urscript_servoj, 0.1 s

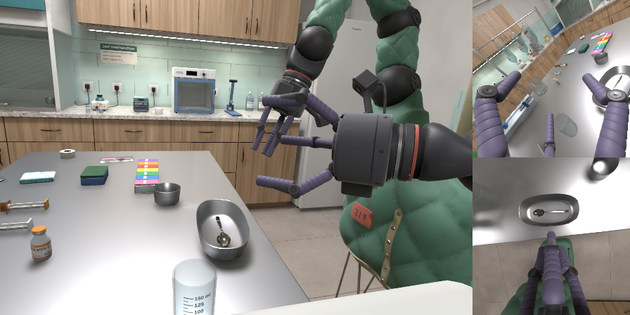R joints -17 -12 41 119 -62 22 45, 421 -96 192, 41 9 -91, 38 -92 8, 27. L joints 22 4 38 120 113 65 -7, 503 124 260, 75 -66 -7, -66 -73 -14, 102. Torso joints 305. Camera 649 485 343, -27 -93 -27, -96 26 6
servoj([-0.2914, -0.2071, 0.7237, 2.0727, -1.0756, 0.3915, 0.7869]) # right
rq_move(188) # right
servoj([0.3825, 0.0739, 0.6651, 2.0878, 1.9761, 1.1334, -0.1160]) # left
rq_move(0) # left
set_torso([0.305])

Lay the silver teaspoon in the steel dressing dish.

halt
